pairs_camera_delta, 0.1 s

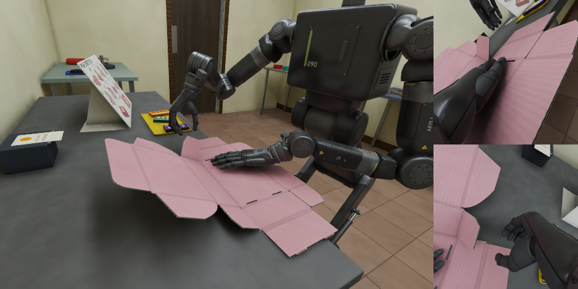R -103 -53 763, 24 91 35, -95 29 -11, 36, tips 15 21 124, 21 73 125, 4 72 125, -12 73 122, -27 75 109. L 79 107 734, -38 81 44, 91 41 5, 31, tips 55 -104 74, 27 -144 96, 4 -155 101, -18 -145 96, -40 -123 85. Base. Camera 1143, 5 -90 -43

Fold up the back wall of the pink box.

R: position x=-7 y=-3 z=-13 rotation rx=-4.4 ry=+10.7 rz=-0.3 grip=-1 thumb thumb_x=+0 thumb_y=+0 thumb_z=+0 index index_x=+0 index_y=-1 index_z=+0 middle middle_x=+0 middle_y=+1 middle_z=+0 ring ring_x=+0 ring_y=+0 ring_z=+0 little little_x=+0 little_y=+1 little_z=+1 | L: position x=+2 y=+7 z=+4 rotation rx=-0.1 ry=+0.6 rz=-1.6 grip=-15 thumb thumb_x=+0 thumb_y=+0 thumb_z=+0 index index_x=+0 index_y=+1 index_z=+1 middle middle_x=-1 middle_y=+7 middle_z=+7 ring ring_x=+1 ring_y=+2 ring_z=+2 little little_x=+0 little_y=+0 little_z=+0 | base forward=+0 left=+0 turn_left=+0.0
